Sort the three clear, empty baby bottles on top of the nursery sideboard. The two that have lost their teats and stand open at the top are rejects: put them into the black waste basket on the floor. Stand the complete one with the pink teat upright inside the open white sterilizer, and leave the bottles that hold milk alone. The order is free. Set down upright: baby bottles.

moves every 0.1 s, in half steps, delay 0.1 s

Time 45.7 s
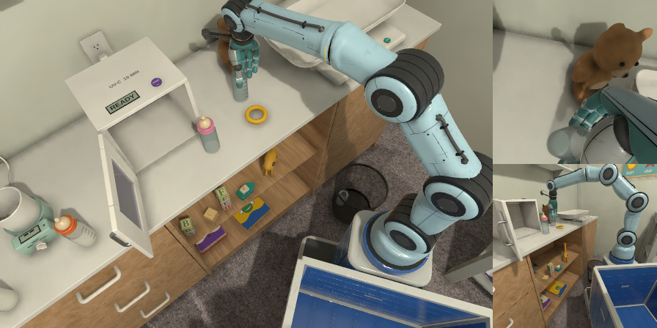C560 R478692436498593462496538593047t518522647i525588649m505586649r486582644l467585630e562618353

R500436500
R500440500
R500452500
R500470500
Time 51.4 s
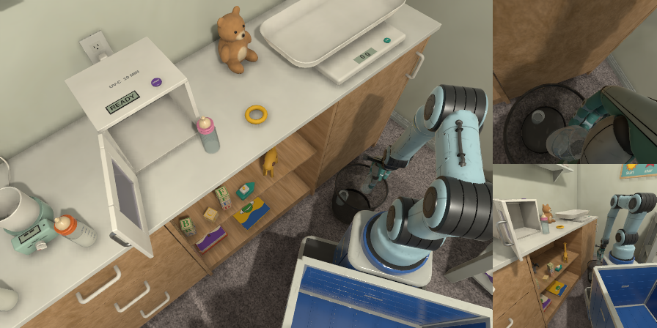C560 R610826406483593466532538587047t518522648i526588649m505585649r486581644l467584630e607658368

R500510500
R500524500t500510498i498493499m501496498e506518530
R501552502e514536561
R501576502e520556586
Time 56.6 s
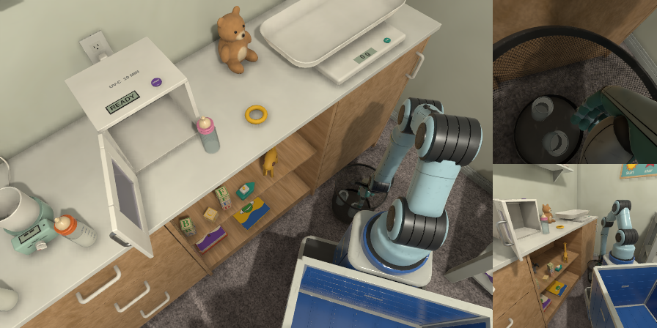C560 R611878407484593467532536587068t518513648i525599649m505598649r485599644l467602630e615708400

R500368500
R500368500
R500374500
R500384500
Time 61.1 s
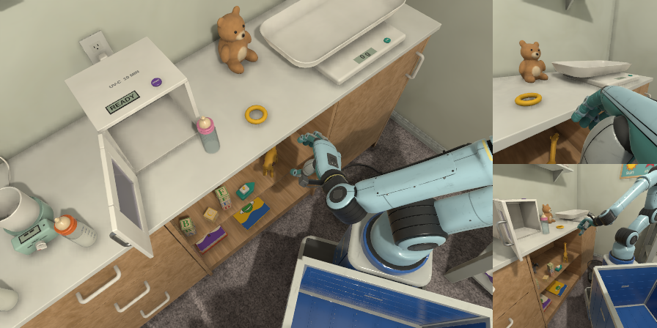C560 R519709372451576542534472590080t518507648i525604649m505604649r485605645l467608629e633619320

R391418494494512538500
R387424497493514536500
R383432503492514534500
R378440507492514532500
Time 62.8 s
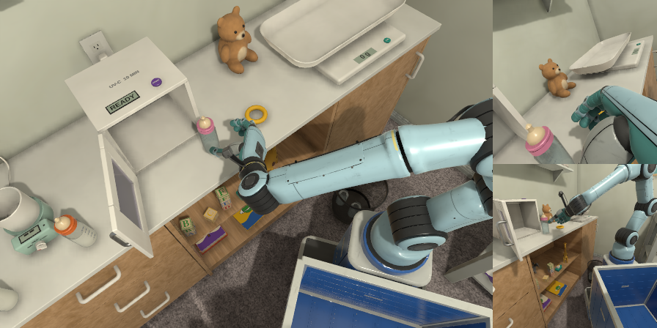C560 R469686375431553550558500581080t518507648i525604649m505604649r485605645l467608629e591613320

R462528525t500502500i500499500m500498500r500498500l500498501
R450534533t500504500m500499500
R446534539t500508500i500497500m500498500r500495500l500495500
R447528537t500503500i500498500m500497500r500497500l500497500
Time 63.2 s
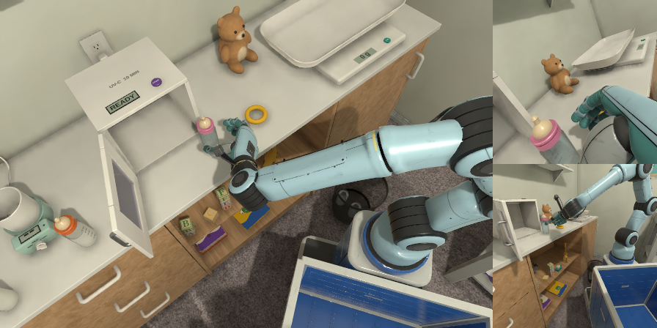C560 R462690379431553550558500581076t518509648i525604649m505603649r485603644l467606630e584614320

R456522532i499500500m500499500l500498500
R467514521t500504500i500498500m500498500r500499500
R480508515t500499500i500499500
Rt500501500i501500500m500499500
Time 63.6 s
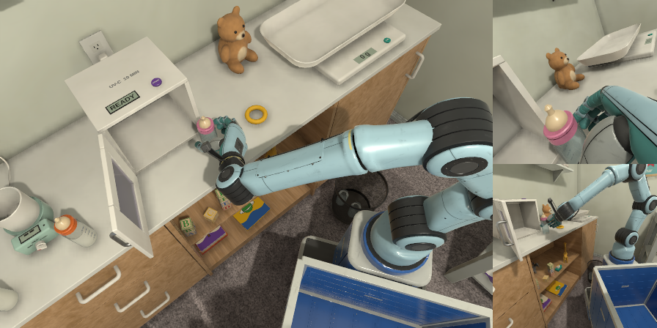C560 R455694385431553550558500581070t518514648i525601649m505601649r485601645l467603630e574616322

Rt500498500i500498500m500499500
hold
R500500500
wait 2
Rt500504500i500497500m500496500r500496500l500498500
Rt500505500i500495500m500495500r500495500l500497500
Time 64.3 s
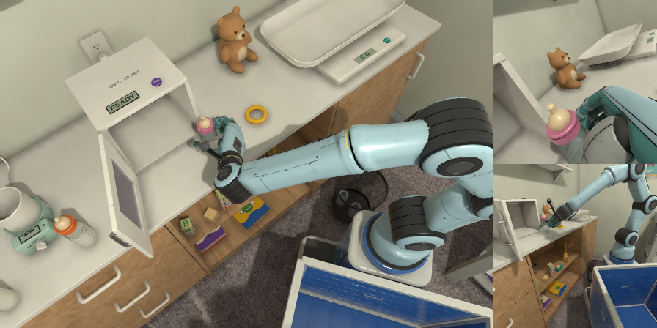C560 R454694385431553550558500581069t518512648i525599649m505600649r485600645l467602630e573616322

Rm500495500r500495500l500497500
Rt500504500i500495500m500495500r500495500l500497500
Rt500504500i500495500m500495500r500495500l500497500
Ri500495500m500495500r500495500l500497499
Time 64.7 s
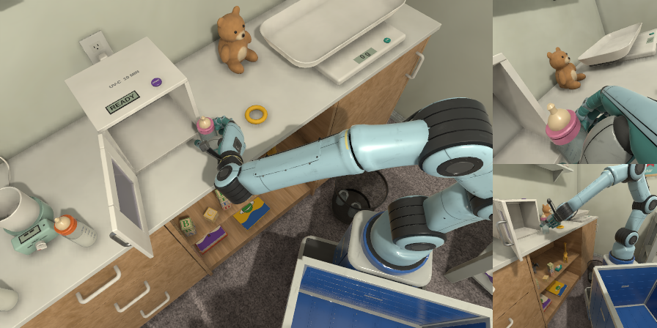C560 R454694385431553550558500581059t518517648i525594649m505594649r486594645l467598630e573616322

Rt500504500i500494500m500495500r500495500l500497499
Rt500504500i500494500m500495500r500495500l500496500
Ri500494500m500495500r500495500l500494500
Rt499499500i500494500m500500499r500495500l500494500
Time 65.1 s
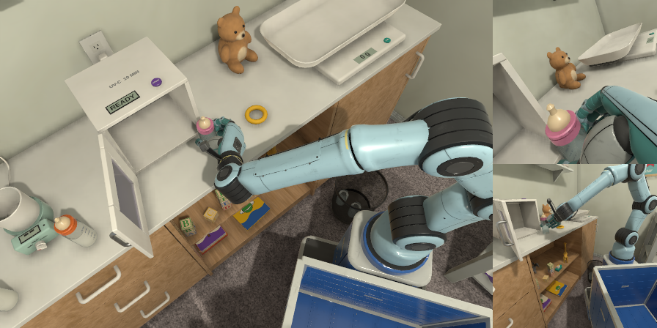C560 R454694385431553550558500581048t518521648i525587649m505588649r486588645l467594630e573616322

Rt500504499i500498499m500500499r500495500l500493500
Rt500509499i500498499m500499500l500494500
Rt501513498i500496499m500497500
hold
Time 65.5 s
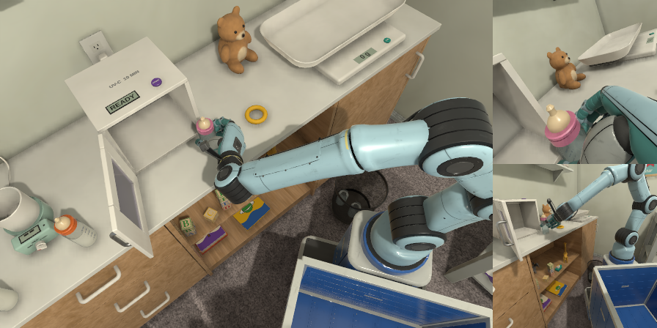C560 R454694385431553550558500581047t518521648i525585649m505587649r485582645l467585630e573616322

R500496500i500493499m500496499l500498500
R500488500t500511499
R500478500
R500466500
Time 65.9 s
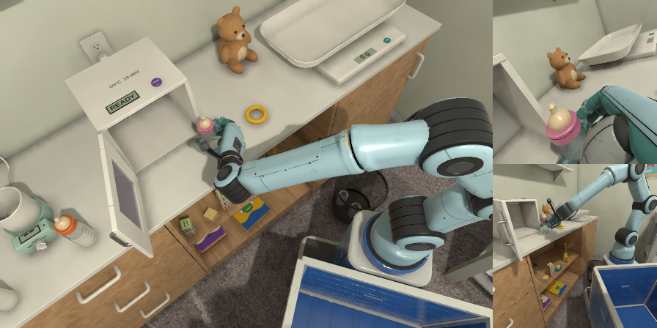C560 R454694385431553550558500581046t519523648i525585649m505587649r485583645l467583630e573616322

R500464500
R500466500
R500476500
R500486500
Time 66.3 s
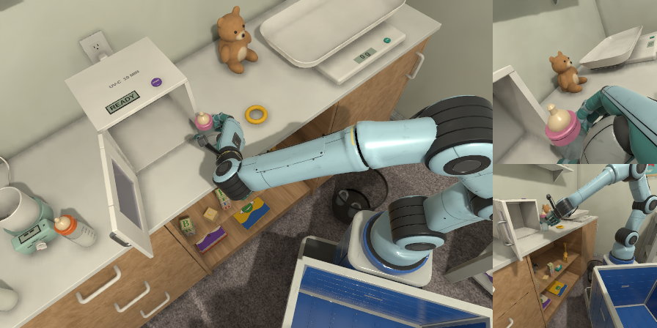C560 R454688385431553550558500581046t519522648i525585649m505586649r485583645l467582630e575615322

hold
hold
hold
R489498493
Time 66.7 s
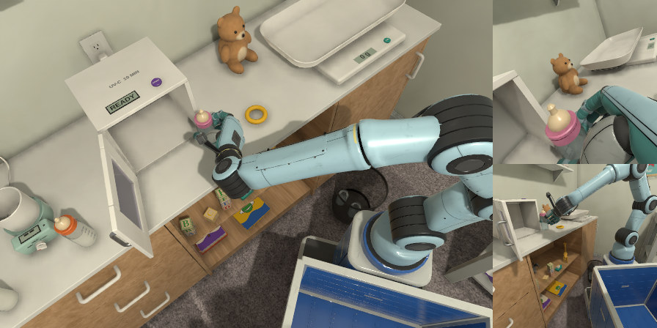C560 R454687385431553550558500581046t519522648i525585649m505586649r485583645l467582630e576614322

R475494487500498500500
R449492479
R427488476500496500500
R399490477500496500500
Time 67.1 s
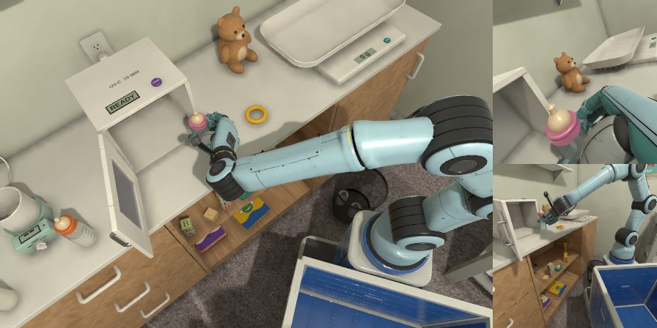C560 R449686383431553549558500582046t519522648i525585649m505586649r485583645l467582630e573615322

R383492484500496500500
R377498499500494500500
R383504516
R397508532501494502500
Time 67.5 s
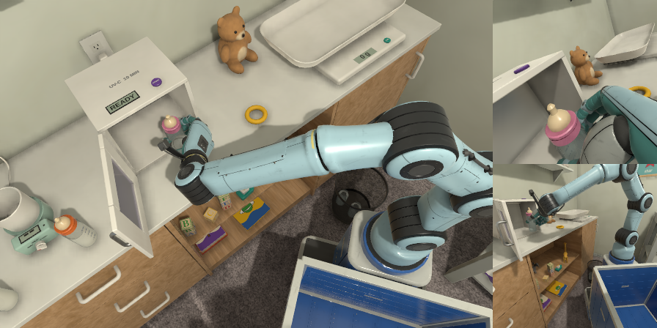C560 R430685381430554547556500583046t519522648i525585649m505586649r485583645l467582630e558617322

R411512544e426536518
R428510549
R441510551
R453508549
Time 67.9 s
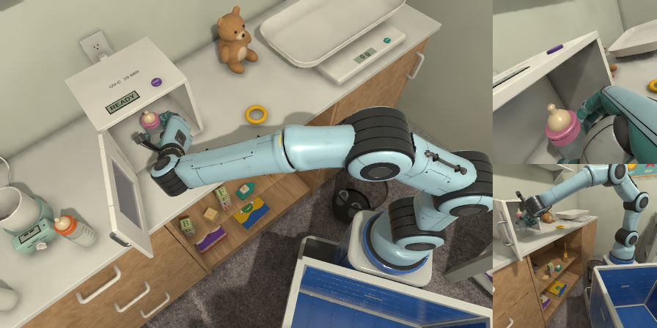C560 R416687388429553546554500584046t519522648i525585649m505586649r485583645l467582630e545622324

R460508545
R469512540
R477514531
R486516521
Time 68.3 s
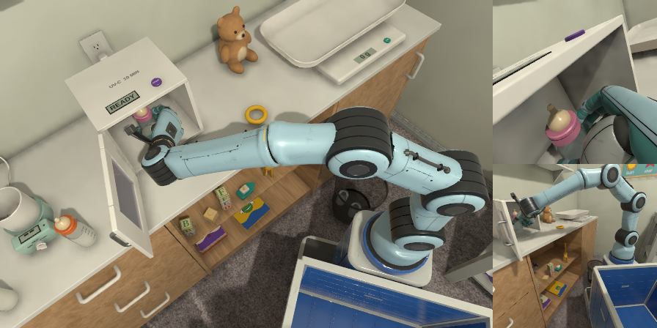C560 R409688395429553546554500584046t519522648i525585649m505586649r485583645l467582630e538626328

R492514513
R496510506t499511498i499494499m500496499r500498499
R497508503
R498504501
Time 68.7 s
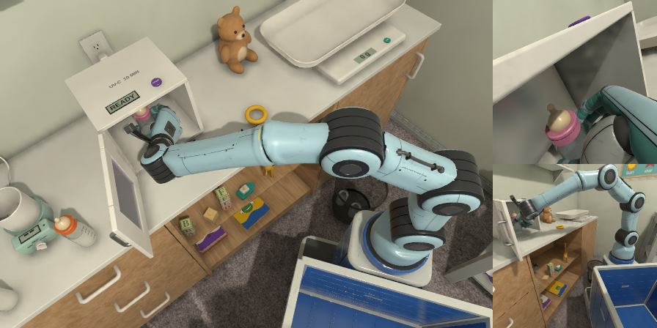C560 R407691397429553546554500584045t518522648i525585649m505586649r485582645l467582630e535628329

hold
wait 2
Rt500506499i500497499m500498499r500499500
Rt501500500i500500501m500499500r500499500
R502500499t500499500i500501500m500501500r500501500l500501500
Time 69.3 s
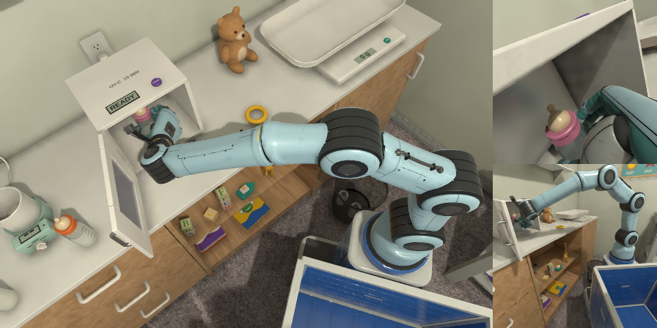C560 R407691397429553546554500584046t518522648i525585649m505586649r485582644l467582630e535628329

Ri500501500
Rt499500500i500501499m500502500r500502500l500502500
Rt500499500i500502500m500502500r500502500l500502500
Rt500495500i500505500m500505500r500506500l500506500
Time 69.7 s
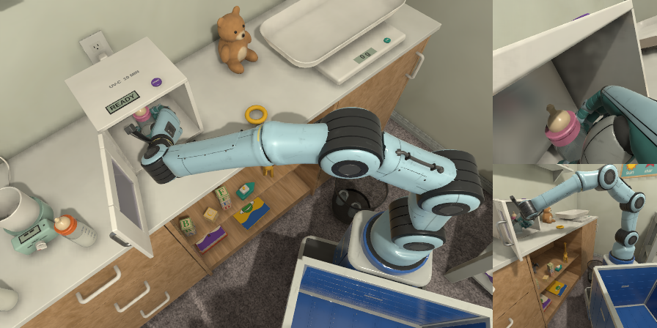C560 R407691397429553546554500584049t518520648i525587649m505588649r485584644l467584630e535628329

Rt500493500i500509500m500508500r500512500l500511500
Rt500491500i500511500m500510500r500514500l501514500
Rt500495500
Rr500505500
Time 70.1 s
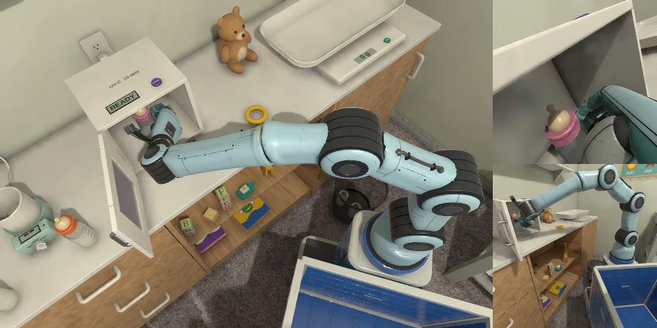C560 R407691397429553546554500584067t518512648i525597649m505598649r485597645l468597630e535628329

Rl500504500
R503500497
R509500495l499502500
R518500485
R530500475
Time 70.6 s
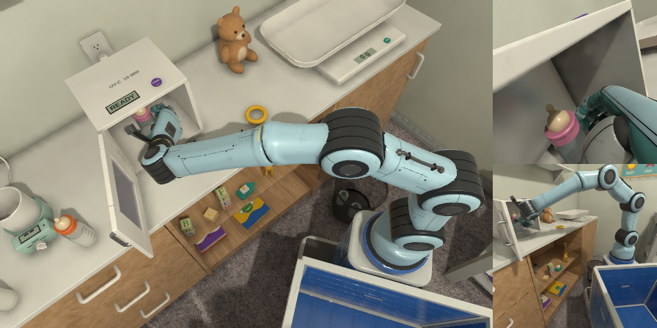C560 R408691397429553546554500584070t518511648i525599649m505600649r485600645l468602630e535628329

R544498460
R557494443
R568490427t500497500i500504500m500504500r500504500l501501501
R576486412t500493500i500508500m500507500r500508500l501504500
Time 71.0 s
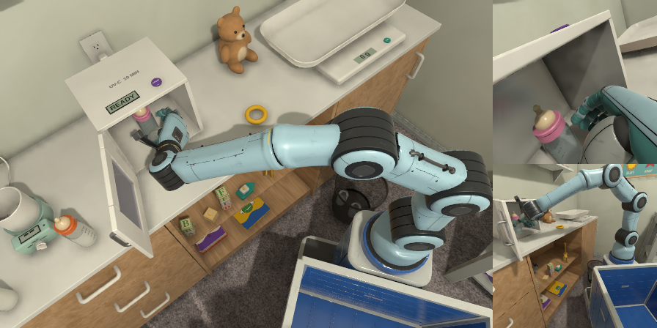C560 R414691391429553546554500584070t518511648i525599649m505600649r485600645l467602630e541625326

R577486409t500490500i500510500m500510500r500510500l501507498
R572486411t500491500i500509500m500509500r500509500l500509497
R560488425
R542490444l499506498
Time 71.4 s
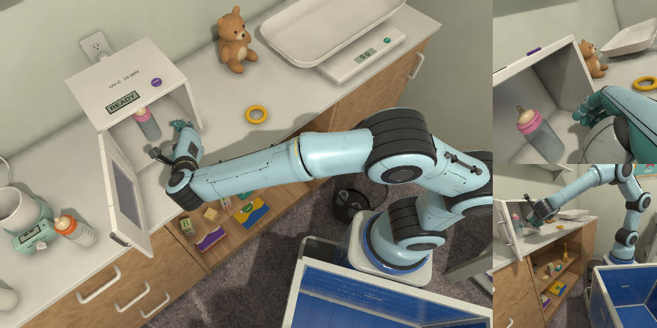C560 R426689377428552546554500584090t518502648i525610650m504610649r485611645l468608629e553620321

R527494466
R513498483
hold
R501500497
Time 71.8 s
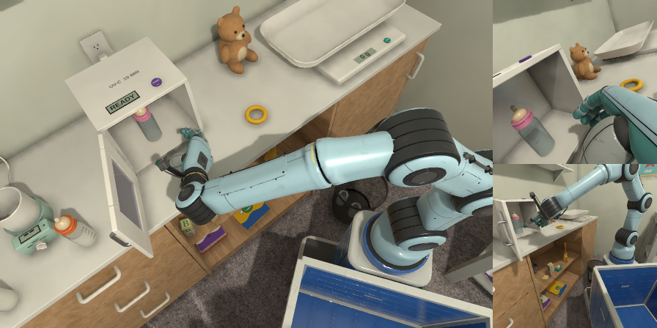C560 R432687370429553546554500584095t518499648i525612650m504612649r485613645l467614627e558618319

hold
hold
hold
hold
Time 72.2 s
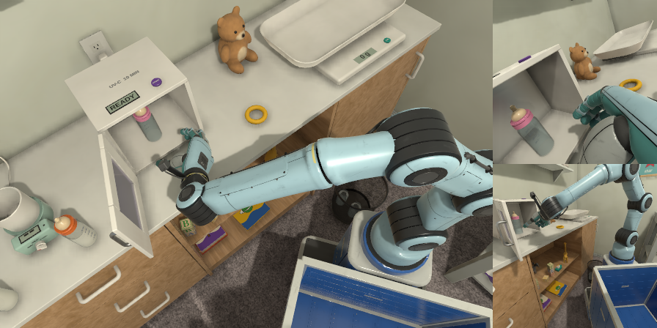C560 R432687369429553546554500584095t518499648i525612650m504612649r485613645l467614627e558618319

hold
hold
hold
hold
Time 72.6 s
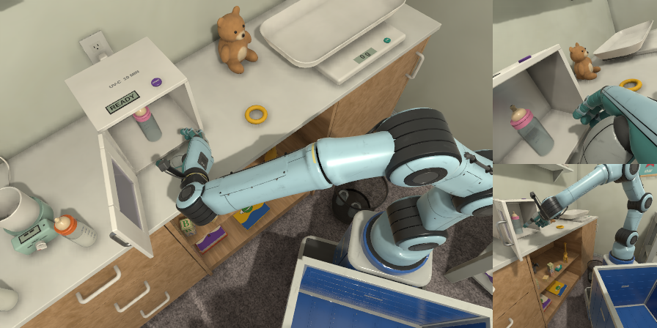C560 R432687369429553546554500584095t518499648i525612650m504612649r485613645l467614627e558618319

done
